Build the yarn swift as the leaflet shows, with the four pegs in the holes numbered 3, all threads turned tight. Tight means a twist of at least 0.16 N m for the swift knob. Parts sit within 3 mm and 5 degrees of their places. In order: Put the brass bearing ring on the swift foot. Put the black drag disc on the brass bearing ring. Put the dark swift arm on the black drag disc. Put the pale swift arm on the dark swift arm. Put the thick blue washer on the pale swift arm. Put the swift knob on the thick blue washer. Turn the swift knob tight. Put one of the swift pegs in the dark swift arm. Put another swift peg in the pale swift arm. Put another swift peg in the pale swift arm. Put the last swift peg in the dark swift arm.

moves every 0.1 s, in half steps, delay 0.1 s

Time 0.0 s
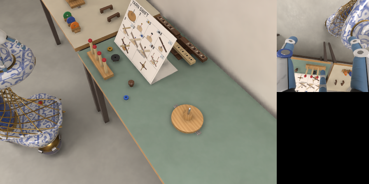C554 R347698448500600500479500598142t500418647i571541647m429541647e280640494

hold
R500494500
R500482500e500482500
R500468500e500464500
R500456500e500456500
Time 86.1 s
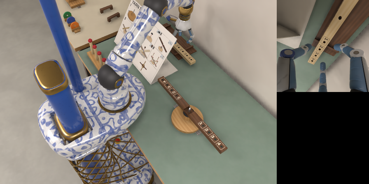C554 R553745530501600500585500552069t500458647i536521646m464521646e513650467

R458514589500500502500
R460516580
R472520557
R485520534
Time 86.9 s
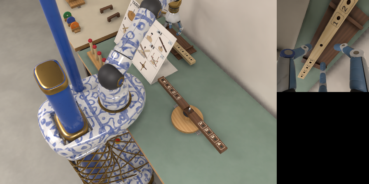C554 R543751549500600500585500552069t500458647i537521646m464521646e510663480

hold
R500516502
R500532502
R500536502
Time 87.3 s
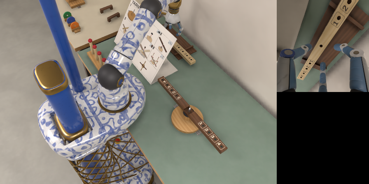C554 R543753549500600500585500552069t500458647i537521646m464521646e510664480

R500530502
R500518502
hold
hold
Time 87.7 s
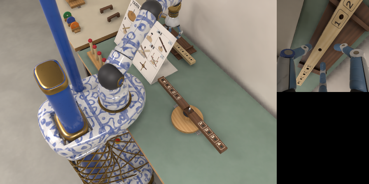C554 R543759550500600500585500552069t500458647i537521646m464521646e510667481

hold
hold
R500510498
R500522498
R500522498
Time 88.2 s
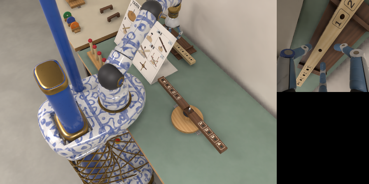C554 R543760549500600500585500552069t500458647i537521646m464521646e511668481

R500518500
hold
hold
R500500498t500503500i498499500m502499500
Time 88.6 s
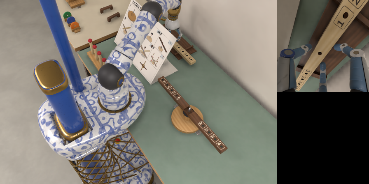C554 R543763549500600500585500552069t500458647i537521646m464521646e511670482

Rt500509500i493496500m507496500
Rt500512500i490494500m510494500
Rt500511500i490494500m510494500
Rt500503499i496498499m504498499
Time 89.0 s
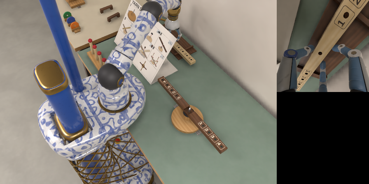C554 R543763549500600500585500552053t500466647i530517646m470517646e511669482

Rt500506498i494496498m506496498
Rt500510496i491494496m509494496
hold
Rt500512496i492493497m508493497
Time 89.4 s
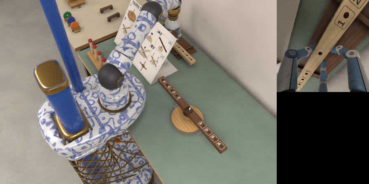C554 R543764549500600500585500552042t500468646i523516644m477516645e511669482

Rt500513496i496492498m505493498
Ri497492499m503492499
Rt500511497i498492499
hold
R500496500i498491498m502491498
R500484500
R500468500
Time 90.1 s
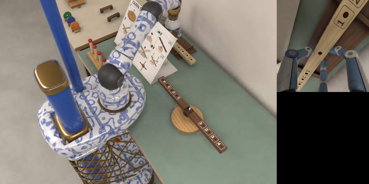C554 R543762549500600500585500552041t500467647i522514645m478514645e511669482

R500452500i494495497m506495497
R500436500
R500416500
R500400500
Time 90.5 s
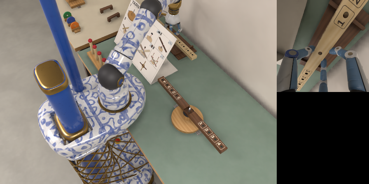C554 R543751549500600500585500552039t500468647i520515644m480515644e510665480

R500392500t500512496i497493498m503493498
R500390500
R500392502
R500392500
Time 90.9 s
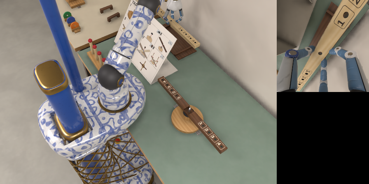C554 R543725549500600500585500552039t500468647i520515644m480515644e507656477

R501392494
R502394483500498500500
R502402463498488500500
R502412442498480500500i498492498m502492498
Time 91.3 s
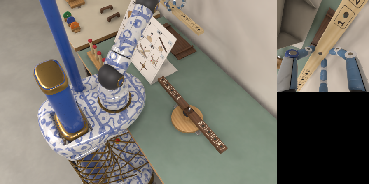C554 R544704547500600500584500554039t500468647i520515644m480515644e506654476

R501432422500474502500
R504452405500472502500
R504472395498472500500
R503486391498470500500
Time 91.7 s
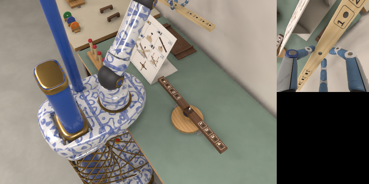C554 R545691528500600501572500570039t500468647i520515644m480515644e503639462

R503494391498470500500
R503496391498472500500
R503498391498472502500
R503498391498472502500i496494498m504494498
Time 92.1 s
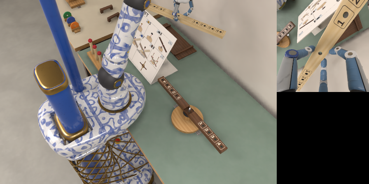C554 R546690505500600500554499584039t500468647i520515644m480515644e496626443

R505498390498470500500
R503498391498470500500
R503498393500472500500
R505498392498472500500
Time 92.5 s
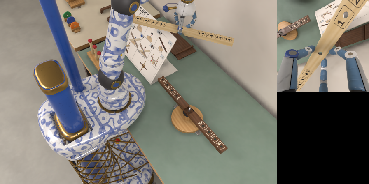C554 R547690478500600501532499595038t500468647i520515644m481515644e484618427

R505498390498472500500
R505498390498472500500
R503498391498470500500
R503500393498470500500
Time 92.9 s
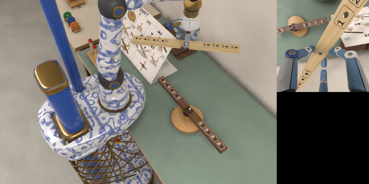C554 R548690456500600501513499599038t500468647i520515644m481515644e477617422

R505502392498472500500
R505506392498472500500
R504520397498472500500
R503540403498472500500
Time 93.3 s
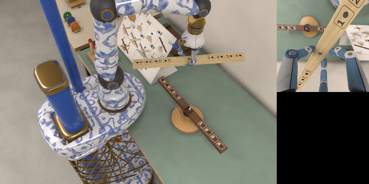C554 R550692433500600501490499600038t500468647i519515644m481515644e471616418

R502562418498472500500
R502580436498472500500
R502594461498470498500
R500602480498470498500
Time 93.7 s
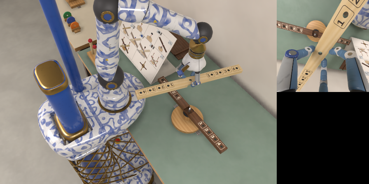C554 R551710416500600501466499594038t500468647i519515644m481515644e476616417

R498600490498474498500
R500592498500476498500
R500570500500480498500
R500546500500486498500
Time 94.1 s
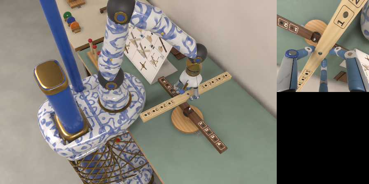C554 R551728415500600500450500587038t500468647i519515644m481515644e484618417

R500522502i497493498m503492498
R500506502
hold
hold
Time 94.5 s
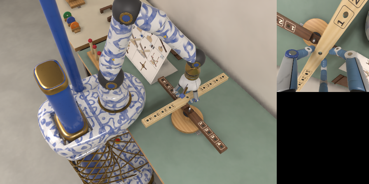C554 R551733415500600500446500584038t500468647i519515644m481515644e488619417

hold
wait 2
R507504486
R516510472498502500500
R518524471
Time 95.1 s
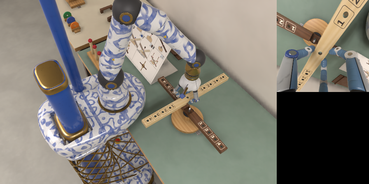C554 R552734413500600500447500585038t500468647i519515644m481515644e491619417

R515534476
R509530486
R501522496
R498516500
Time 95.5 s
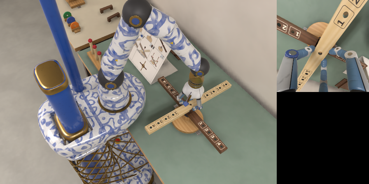C554 R555740409500600500447500585038t500468647i519515644m481515644e497621416

R498516500
R500516500
R500514500
R500508500
